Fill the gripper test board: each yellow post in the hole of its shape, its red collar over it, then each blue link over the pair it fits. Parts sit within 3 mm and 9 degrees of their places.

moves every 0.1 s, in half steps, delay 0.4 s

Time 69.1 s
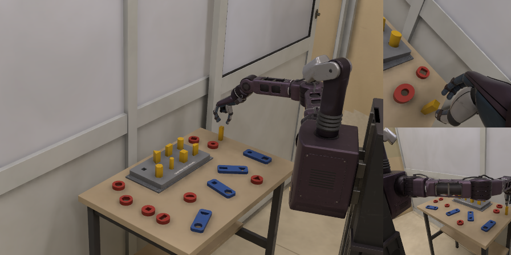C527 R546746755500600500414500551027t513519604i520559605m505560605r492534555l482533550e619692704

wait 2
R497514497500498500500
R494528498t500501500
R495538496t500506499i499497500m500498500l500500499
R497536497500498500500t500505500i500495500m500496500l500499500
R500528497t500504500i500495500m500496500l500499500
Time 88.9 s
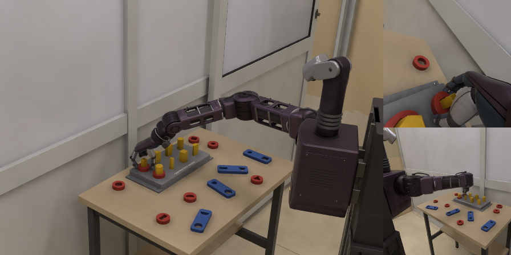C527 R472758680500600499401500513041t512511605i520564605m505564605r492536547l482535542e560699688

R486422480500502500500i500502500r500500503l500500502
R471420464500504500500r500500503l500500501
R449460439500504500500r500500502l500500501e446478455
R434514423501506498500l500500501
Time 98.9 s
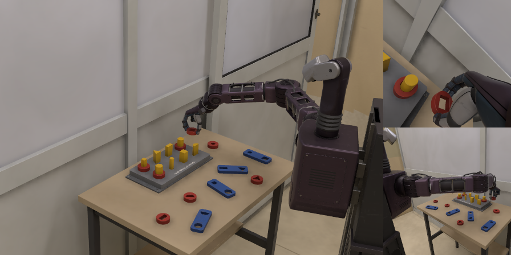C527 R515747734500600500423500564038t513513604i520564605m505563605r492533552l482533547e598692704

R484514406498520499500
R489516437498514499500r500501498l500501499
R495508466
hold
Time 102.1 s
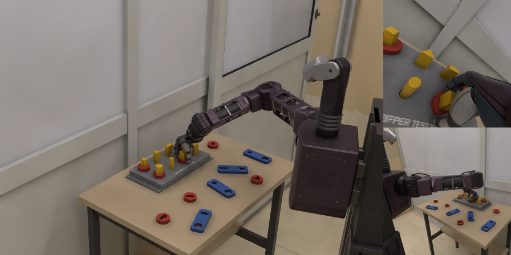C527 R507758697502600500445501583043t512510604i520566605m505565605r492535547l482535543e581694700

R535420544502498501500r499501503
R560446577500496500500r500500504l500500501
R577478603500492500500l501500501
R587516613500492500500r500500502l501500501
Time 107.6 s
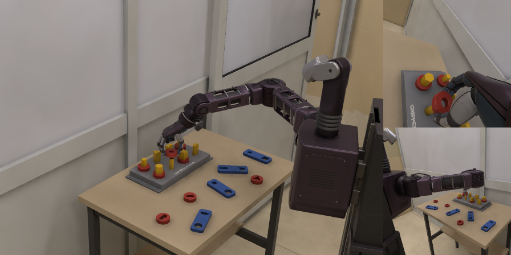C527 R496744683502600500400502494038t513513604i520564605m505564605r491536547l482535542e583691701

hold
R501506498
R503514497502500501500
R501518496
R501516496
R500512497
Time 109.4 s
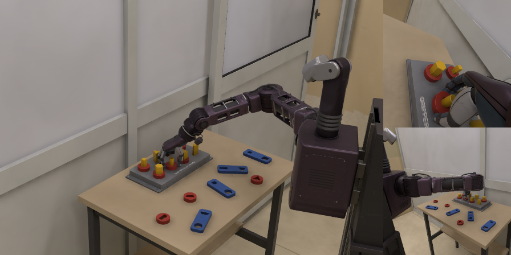C527 R497758683501600500400501495038t513513604i520564605m505564605r491536547l482535542e582696700

Rt500508499i500496499m500496499
R501498498t499500500i500499500m500499500
Rt500498500i500502500m500502500
Rt500496500i500504500m500504500
R501496498t500494500i500508500m500507500r500500501l500500501
R500494497t500495500i500506500r501497503l500498504
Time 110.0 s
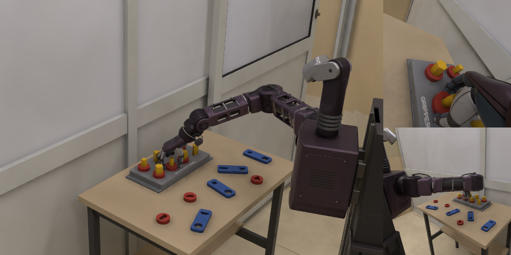C527 R497758683501600500400501495039t513513604i520564605m505565605r491536547l482535542e582696700

R500480497t500498500r500499505l500499503
R501460496m500501500r500499503l501498503
R508434485t500499500i500502500m500502500r500500502l501499504
R516418466500502500500r500500502e515466508
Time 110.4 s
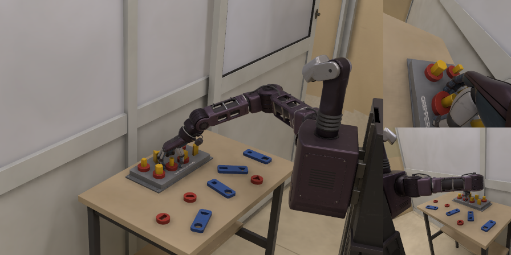C527 R497758683501600500400501495050t512508605i520570605m505570605r491535547l482535543e582696700

R529428437
R542464409500504500500r500500502
R551506390500504500500r500500502l500500501
R552534386499506502500
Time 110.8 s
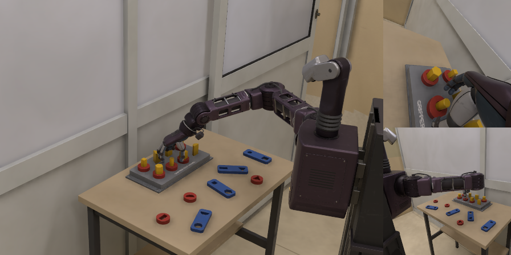C527 R498750682501600500400501495054t512506605i520573605m505573605r492534552l482532548e584694701

R548550393r500500502
R543554402499504502500r500500501
R537552415500504500500
R530544436
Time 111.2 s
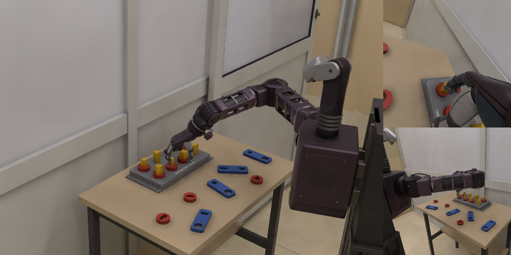C527 R505744665500600501400500497055t512505605i520573605m505574605r492534554l482532550e585691702

R520532459498502499500e481514491
R510516480
hold
R500500497
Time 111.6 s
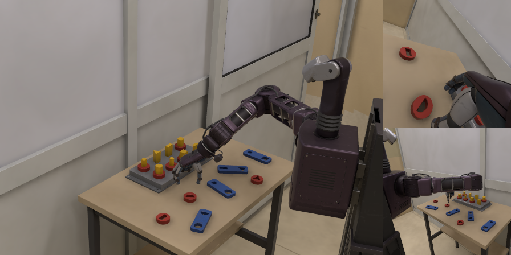C527 R513754648500600500400500500055t512505605i520573605m505574605r492534555l482532550e580697700

hold
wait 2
R500512500
R498524499t501501500m500499500
R498534499t501506500i500498500m500497500r500500499
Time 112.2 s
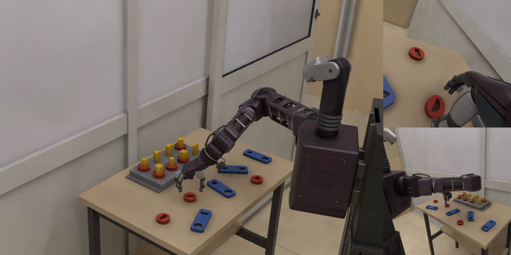C527 R515757644500600500400500501055t512505605i520573605m505574605r492534555l482532550e577699698

R500532497t500504500i500496500m500495500r500500501
R501526498502500501500t500504500i500495500m500495500r500500501
R501516498t500504500i500495500m500495500
Rt500504500i500495500m500495500
Rt500504500i500495500m500495500r500500499
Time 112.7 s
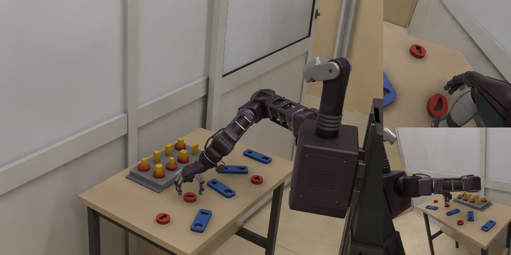C527 R514762644500600500400500501051t513508605i520572605m505572605r492534555l482532550e577702698

Rt499500500i500495500m500495500
Rt500502500i500499500m500499500
Rt501509499i499498500m500497499r500500499l500501499
R500486503500498500500t501516498i499496499m500495498r500500497l501500498
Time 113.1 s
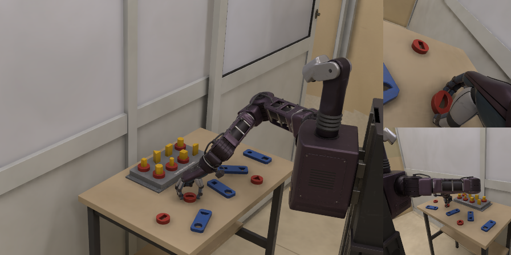C527 R514765644500600500400500501042t513512605i520567605m505566605r492534556l482532550e577703697

R502464510500496500500t501516497i499493499m500493498l501500498
R502446537501486498500t501516497i499491499m500491498l501500498
R505442571501470498500r500500498l501500498
R505446603501458498500r500500498l500500498
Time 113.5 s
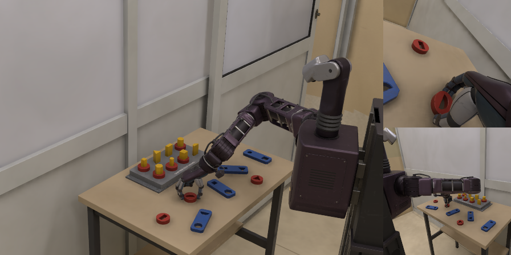C527 R514765644500600500400500501040t513512605i520565606m505564606r492534555l482533550e577703697

R506448620498452499500r500500498l500500498
R505448627500450500500
R504448629500448500500r500500498l500500498
R505454627500446500500
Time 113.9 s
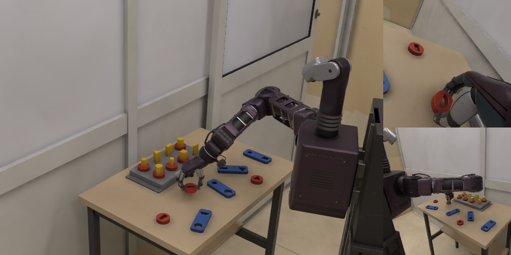C527 R515757651501600501400501492038t513514604i520565606m505564605r492534552l483533547e583697701

R505460630500446500500
R507474629499446502500r500501499l500501499
R506490623500446500500e456502496
R505502606500452500500e444502491
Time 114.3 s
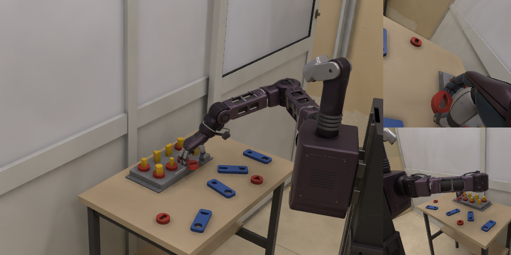C527 R516747674501600501408501462038t513514604i520565606m505564605r492533550l482533545e598691704

R503512585500462500500
R502514552500476500500r499501499l500501499
hold
hold
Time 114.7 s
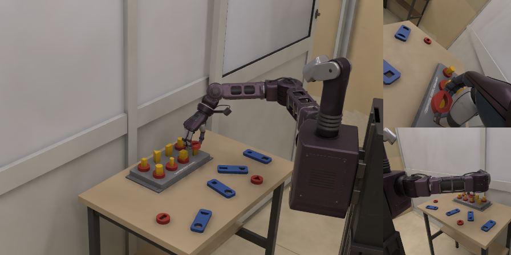C527 R517742702500600500429500430038t513514604i520565606m505564605r492534548l482534543e594691704

hold
R500498497503500500500
hold
R501504498501500498500
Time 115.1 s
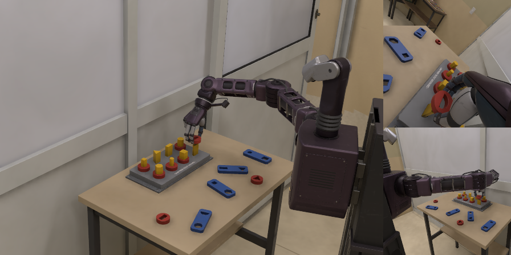C527 R518744711499600499439499421038t513514604i520565606m505564605r491535548l482535543e588693702

R501512498500498497500
R503516500498498496500
R500516500
R501514498
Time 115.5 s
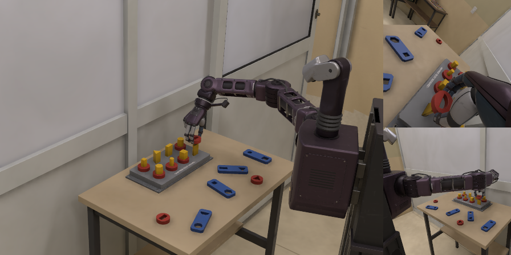C527 R518744711500600500439500421038t513514604i520565606m505564605r491535547l482535543e588692702

R500514497
R503518497
R501524498
R501530498
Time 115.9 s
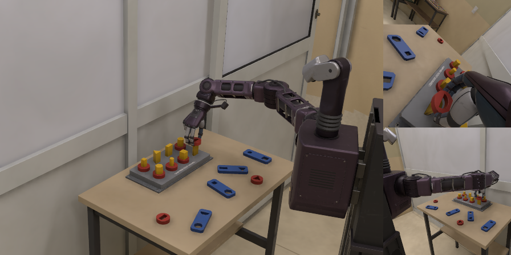C527 R518747712501600499440500420038t513514604i520565606m505564605r491535547l482535543e587694702

R500536497
R500534497
R501530496
R501520498
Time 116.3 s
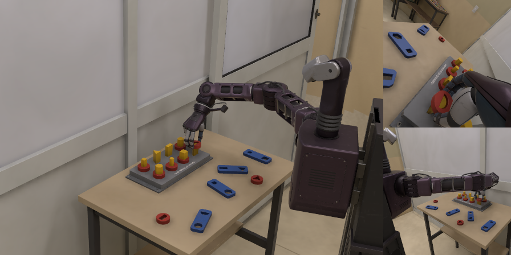C527 R518750712502600499440500420038t513514604i520565606m505564605r491535547l482535543e586695702

hold
hold
hold
Rt500508499i500496499m500496499
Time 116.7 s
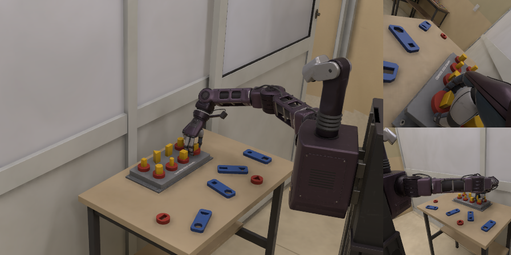C527 R518757712502600499440500420038t513514604i520565606m505564605r491535547l482535543e585698701

R501498498t500501500i500499500m500499500
Rt500498500i500502500m500502500
Rt500496500i500504500m500504500
R500496497t500494500i500508500m500508500r500500501l500500501
R501488496i500506500m500506500l500499504
R501466496t500498500i500503500r500499505
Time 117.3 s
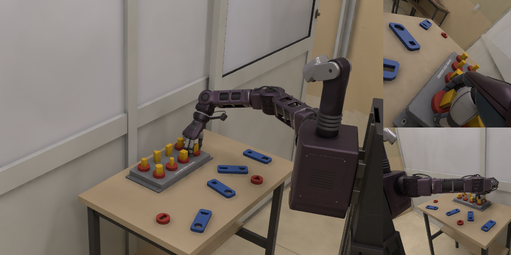C527 R518758712501600499440500420039t513513604i520565606m505564605r491535547l482535543e585699701

R508446494t500498500i500502500m500503500r500499504
R537446476500498500500m500502500l501499503e554468518
R571462456500496500500r500500502
R602486438500494500500l501499502
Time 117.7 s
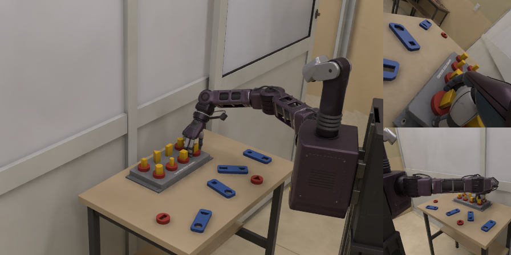C527 R518758712502600499440501420052t512507605i520572606m505571606r491535548l481534544e585698701

R615502430500494503500r500500502
R619514426499494502500r500500502l500500501
R621516423499494502500l500500501
R621516423500492500500
